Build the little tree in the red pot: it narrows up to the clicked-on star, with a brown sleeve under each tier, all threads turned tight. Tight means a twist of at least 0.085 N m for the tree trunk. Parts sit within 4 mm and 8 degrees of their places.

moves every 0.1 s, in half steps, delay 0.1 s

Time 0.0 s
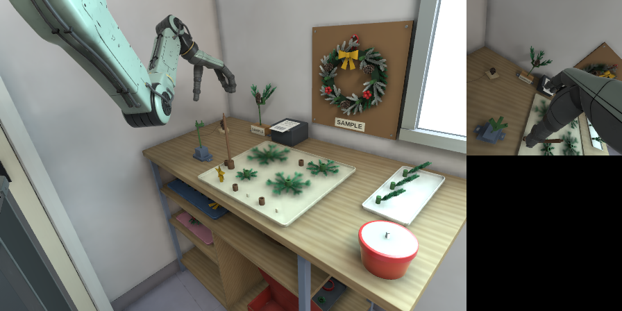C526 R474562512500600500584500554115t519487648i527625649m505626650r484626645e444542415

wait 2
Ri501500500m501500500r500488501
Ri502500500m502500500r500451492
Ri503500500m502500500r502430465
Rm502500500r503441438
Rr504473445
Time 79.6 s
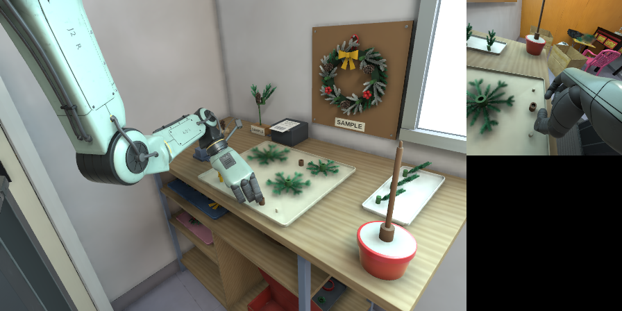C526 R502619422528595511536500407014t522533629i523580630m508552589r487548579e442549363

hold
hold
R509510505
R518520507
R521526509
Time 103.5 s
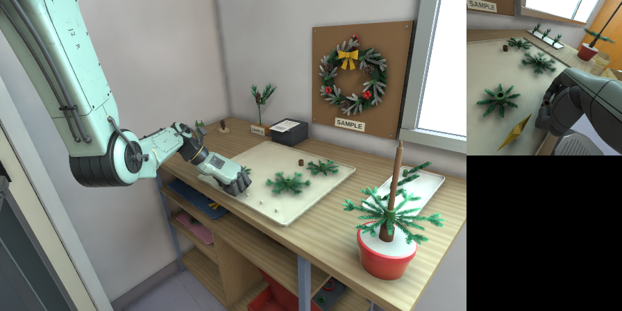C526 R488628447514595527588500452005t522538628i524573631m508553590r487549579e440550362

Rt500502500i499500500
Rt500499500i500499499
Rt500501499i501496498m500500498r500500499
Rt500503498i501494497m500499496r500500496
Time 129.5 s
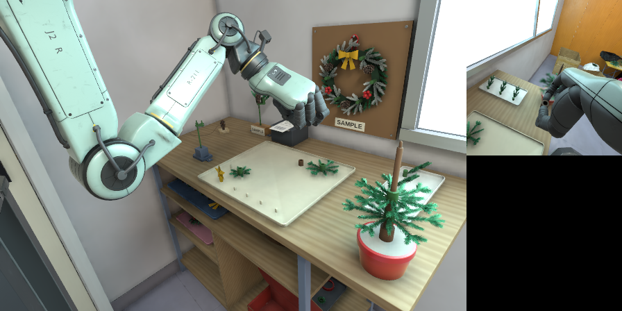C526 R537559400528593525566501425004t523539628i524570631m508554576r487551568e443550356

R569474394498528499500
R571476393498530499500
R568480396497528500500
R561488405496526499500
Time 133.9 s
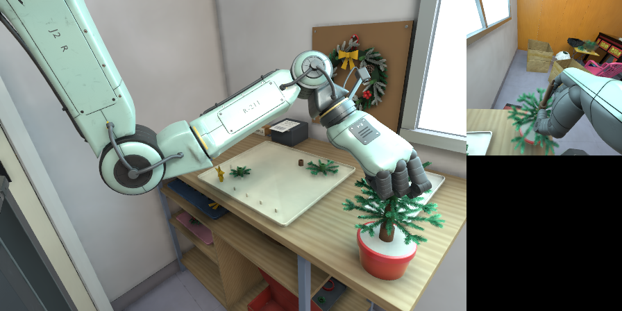C526 R566579360535593512533500406016t522531629i523580631m508554584r487548576e453549357

R445474517500488500500
R445488559500474500500r500500501
R452504595500464500500m500500501
R463518614500460500500
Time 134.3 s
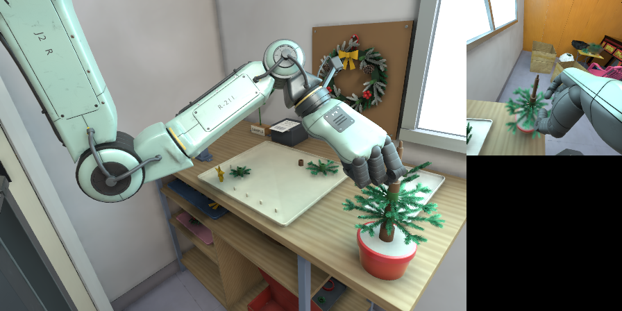C526 R555574366534593516543500410014t522533629i523580631m508553589r487548579e443550354

R475530621502458501500
R487540622502456501500
R495548622502454501500
R503554621502456501500
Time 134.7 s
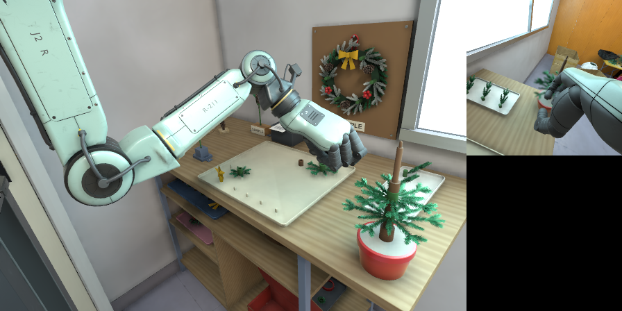C526 R549580392527593525568499427014t522533629i523580631m508553590r487548580e439550353

R510560618503456500500
R514562617503456500500
R520560616503458500500
R526558615502458501500
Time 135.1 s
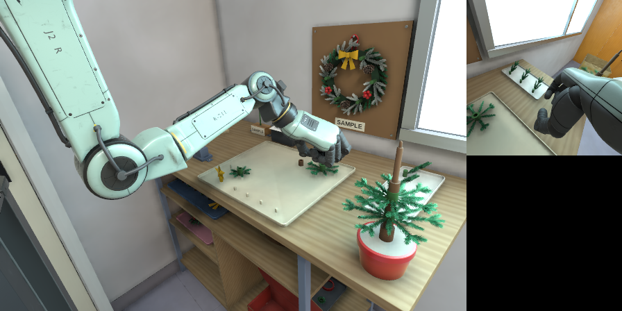C526 R550592418517593532588500453014t522533629i523580631m508553590r487548580e444550357

R535554610502458501500
R546548603503462500500
R550544594503466500500
R547544579501470498500
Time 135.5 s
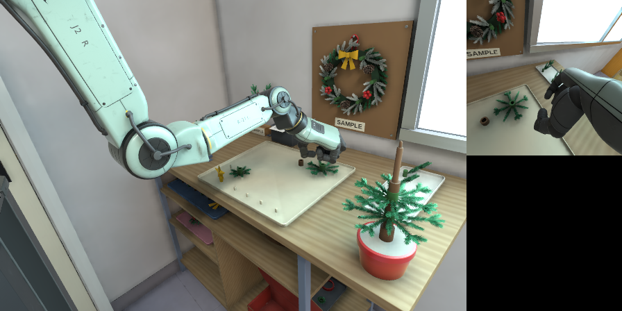C526 R558606445505593536599501485014t522533629i523580631m508553590r487548580e461546371

R540546565501474498500
R529544544503484500500
R517540521503492500500
R507528508
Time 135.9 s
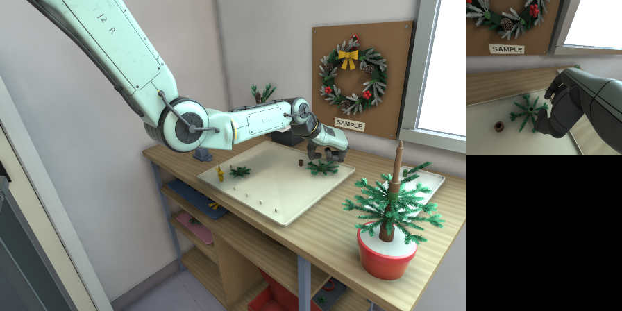C526 R564614457499593537600501501014t522533629i523580631m508553590r487548580e470541378

hold
R501500498
hold
hold
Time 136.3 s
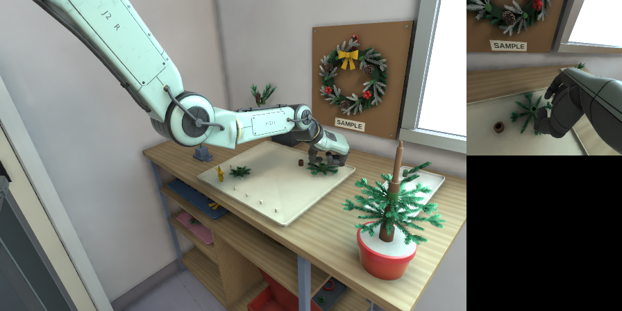C526 R565618458499593537600501502014t522533629i523580631m508553590r487548580e472540380

R498510509
R496520517
R494528523
R494530523t500501500i500498500
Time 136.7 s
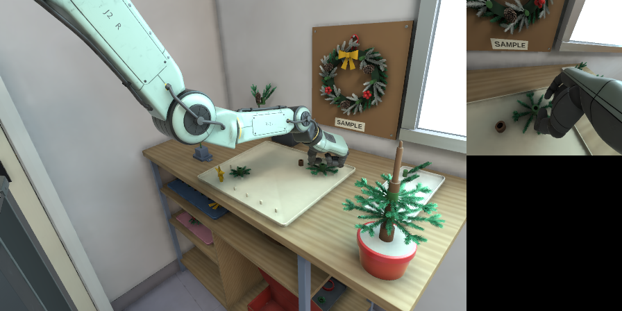C526 R565620459499593537600501502014t522533629i523580631m508553590r487548580e473539381

R495530516t500505500i501495500
R498522512
R499512504i501495500
Rt500499500i500495500
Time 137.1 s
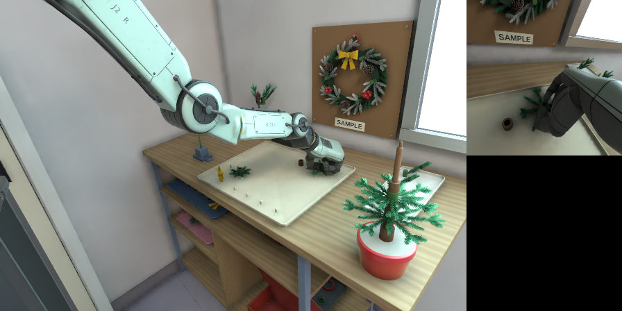C526 R564626463499593537600500502009t522536629i524576630m508553590r487548580e477536386

Rt500496500i500495500
Rt500498500i499500500
Rt500501499i500499499m500500499r500500499
Rt500505498i500497498m500500496r500500497
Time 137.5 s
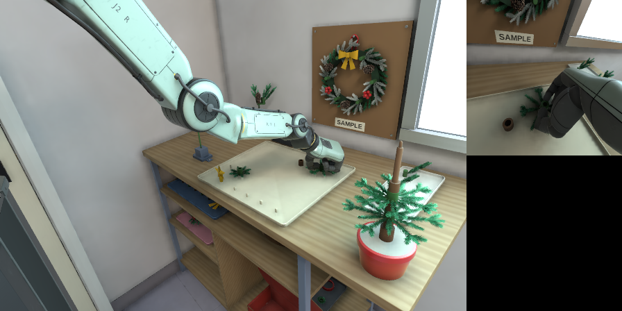C526 R564626463499593537600500502008t522534629i524572630m508553590r487548580e477536386

Rt500506498i501496498r500500496
Rm500500496
Rt500503499i500497499m500500496r500500496
Rt500501500i500498500m500500496
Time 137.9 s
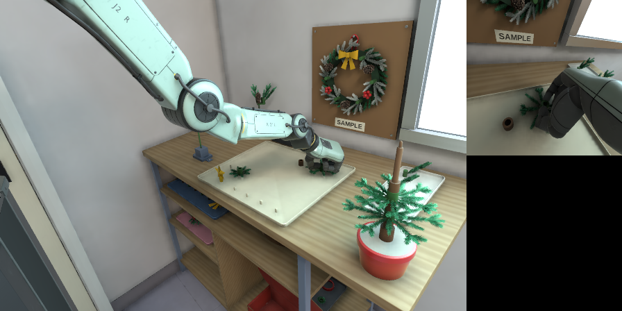C526 R564627463499593537600500502005t522537628i524571630m508553585r487548576e477536386

R500498500m500500496r500501497
R500484500
R500466500r500502499
R500450490500504500500
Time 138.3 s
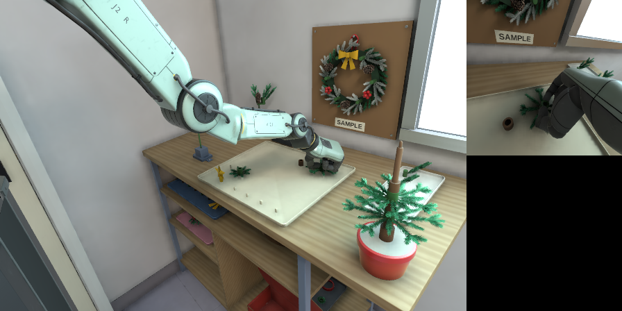C526 R564625463499593537600501502006t522537628i524572630m508553581r487549572e476537386

R500442474500508500500
R498438455500516500500t500502499i500497498
R499438438500522500500i501496498m500500499r500500499
R498438422500526500500t500503499m500501498r500501498
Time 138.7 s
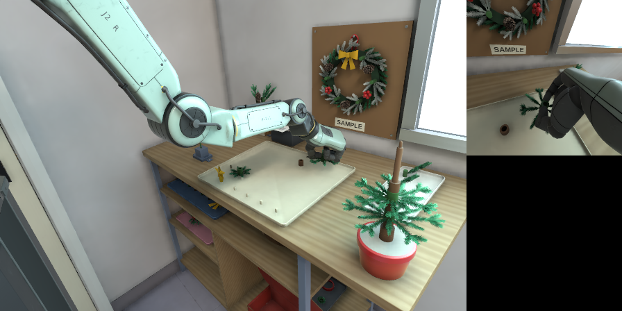C526 R564613458501593537600500495006t522537628i524572630m508553580r487550572e469542379

R500432410500530500500i501496498m500501497r500501497
R499428402500534500500t501505498i501495498m500501497
R499422402498534499500r500501498
R499416405497534500500i501494498
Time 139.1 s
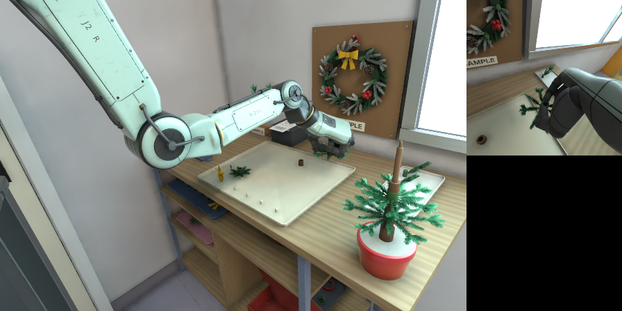C526 R564598439510593537596500473006t522537628i524571630m508554577r487551569e460546369

R501412406499534502500t500505499m500500499
R500410408499532502500
R500408410499532502500
R502406412497532500500
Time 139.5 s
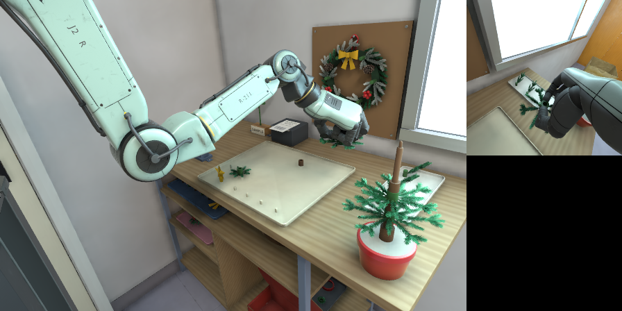C526 R563579418518593533587500450006t523537628i525571630m508554576r487552568e455548364

R500406410497532500500
R500410408499532502500
R501416403499534502500
R501426396497538500500
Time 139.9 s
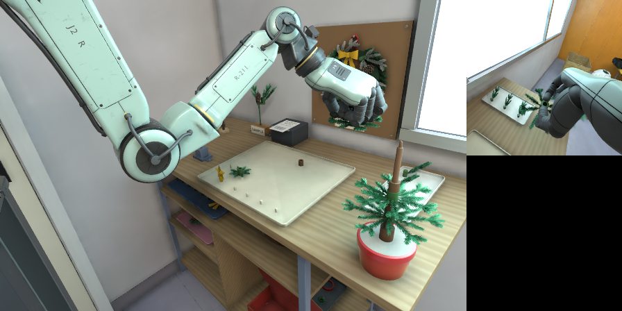C526 R563559398526593528573500431006t523537629i525571631m508554576r487552568e458548363

R500442388497540500500
R500466385499542502500
R501498390499540502500
R501518409497534500500
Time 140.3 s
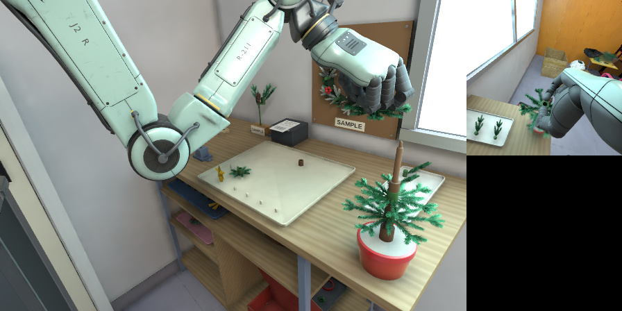C526 R563546374532593519550501413006t523537629i525571631m508554576r487552568e463547362

R502526440497522500500
R501524470498512499500
hold
Rt500503499i500497498
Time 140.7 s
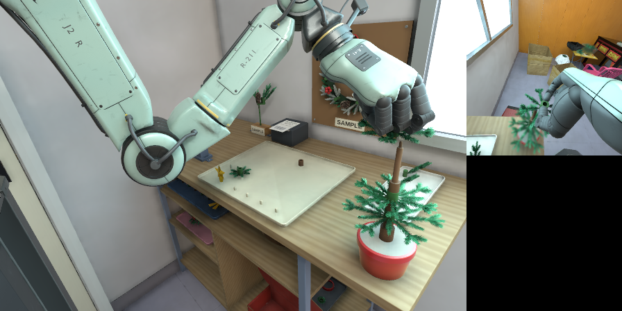C526 R563551360535593513534501406006t523538629i525571631m508554576r487552568e461547359

Rt500502499m500500502r500499501
Rm500499503r500498502
Rm500499504r500498503
Ri500497499
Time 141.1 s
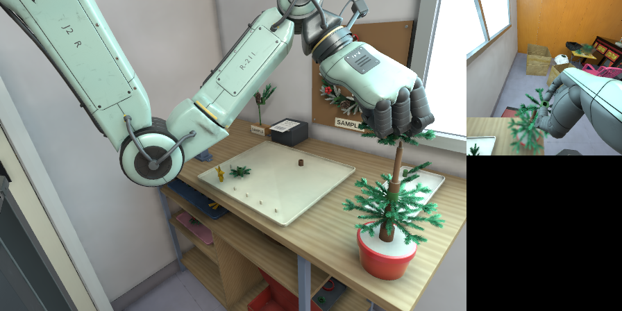C526 R563551360535593513533500406006t523537629i524571630m508554577r487551569e461547359

R500500500
hold
R507504501
R523510506
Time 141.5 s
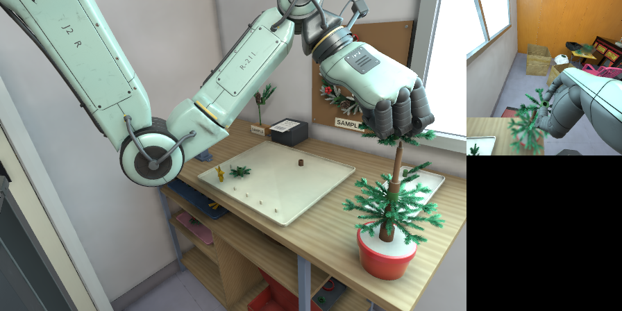C526 R564551360535593513533500406006t523537629i524571631m508553580r487550571e461547359

R528514510
R516516505
R503516503m500500501r500500501
R498516499
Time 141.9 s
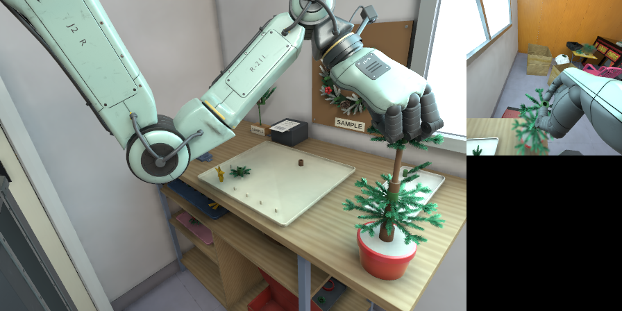C526 R568555361535593512533500406006t523537629i524571631m508553580r487550571e463547360

R498516499
R498518499
R500514500
hold
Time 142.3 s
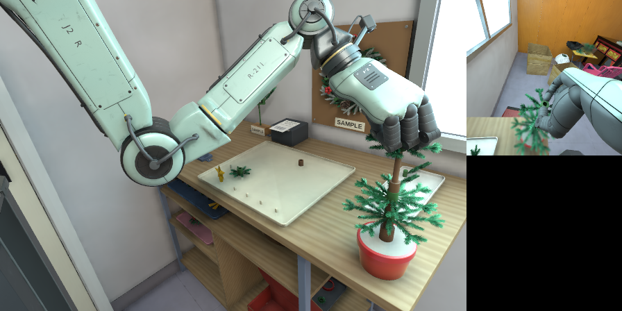C526 R568558361535593513533500406006t523537629i524571631m508553581r487550572e461547359

hold
R499500502
hold
R500508500
R500522500
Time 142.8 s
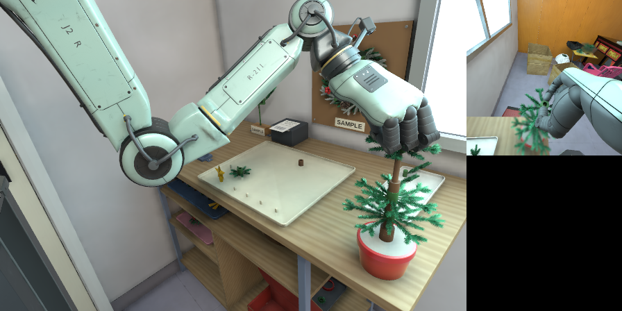C526 R568559361535593513533500406006t523537629i524571631m508553581r487550572e461547359

R500540500
R500558500
R498562499
R500548500
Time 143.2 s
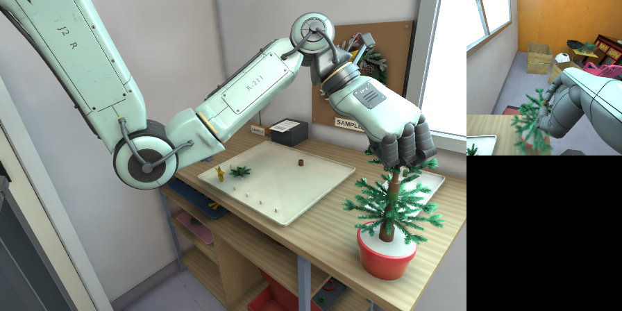C526 R568567361535593512533500406006t523537629i524571631m508553581r487550572e458548358

R500530500t500502500i500498499
R500514500t500501500i500499500
Rt500499500i500501500
hold
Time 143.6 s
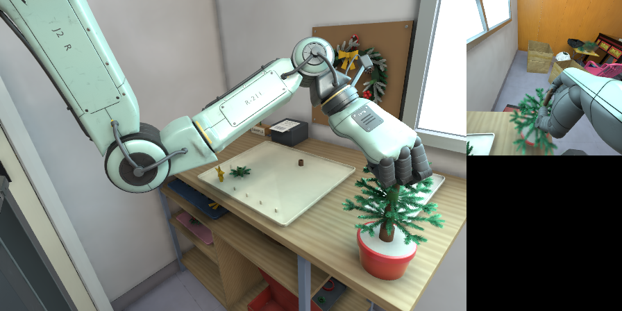C526 R568574361535593513533500406006t522537629i524571630m508553581r487550572e455549358

Rt500499500i500502500
Rt500498500
Rt500495500i499505500
Rt500495500i499508500m500500504r500499503
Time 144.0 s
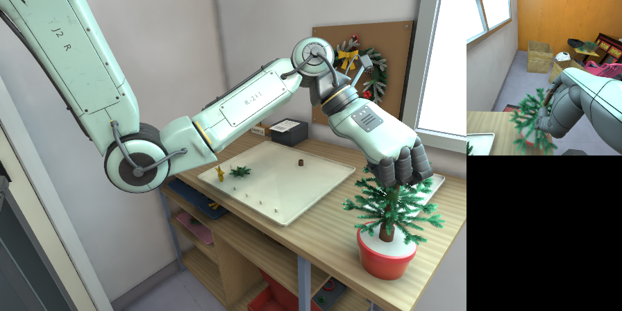C526 R568575361535593513533500406008t522535629i524573630m508553581r487550572e455549358

R496494499t500498500i499506500m500499506r500499505
R487482497t500501500m500500506r500499506
R474472494500498500500m500500505
R460468496500496500500r500500503
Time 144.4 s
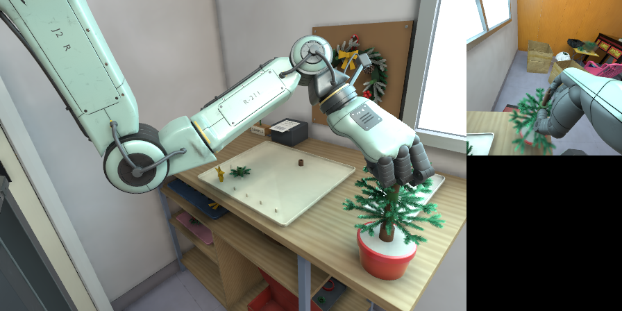C526 R567573361535593513533500406015t522532629i523580631m508552586r487549577e454549357

R454474512500490500500
R460488553499478502500
R473504588499466502500
R487516612500458500500
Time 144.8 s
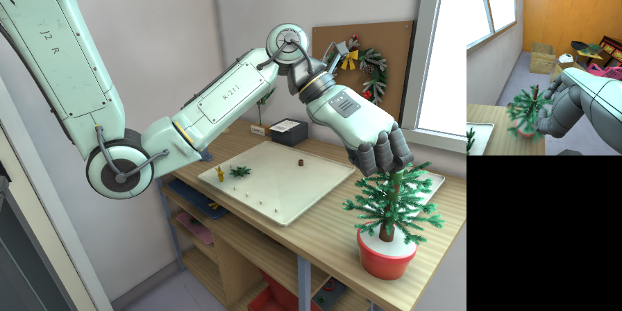C526 R557568368533593516545500411014t522533629i523580631m508552589r487549580e446550356

R492528622502456501500
R494540623502456501500
R495546619503458500500
R494552616503458500500
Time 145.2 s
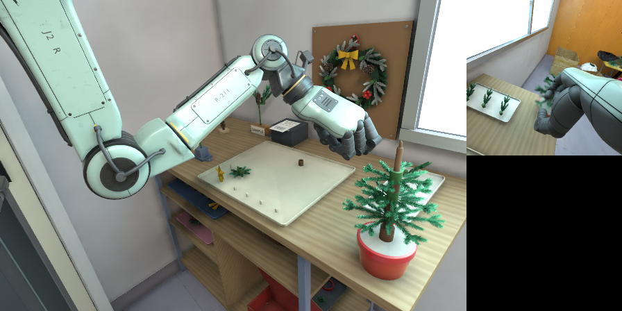C526 R555573391527593524568500427014t522533629i523580631m508552589r487549580e445550356

R494558616503458500500
R496562614503458500500
R494564613503460500500
R495564612503460500500
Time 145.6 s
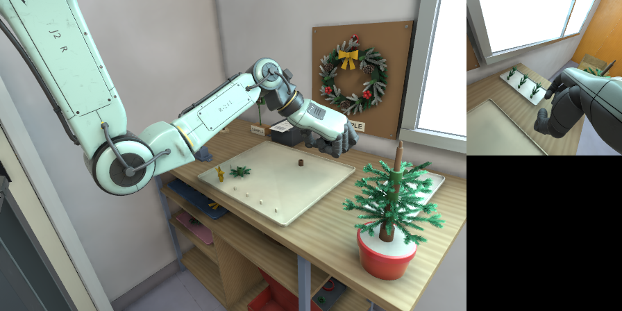C526 R553586416518593532587500451014t522533629i523580631m508552589r487549580e447550359

R494562613500460500500
R494560613500460500500
R494558616503460500500
R496556617503458500500
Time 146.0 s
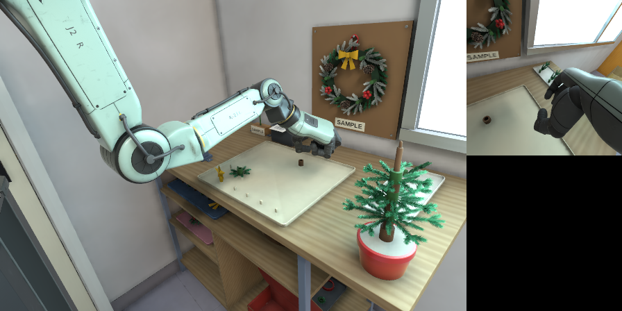C526 R551599441507593535598500479014t522533629i523580631m508552589r487549580e453548366

R495554612503460500500
R496556594503466500500
R497556572503476500500
R499548540503486500500
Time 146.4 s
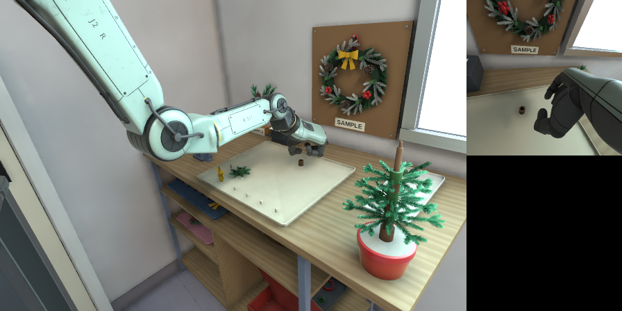C526 R549612465497593536600500508014t522533629i523580631m508552589r487549580e462544377

R500534516
R502518501
R501504498500500500500
hold
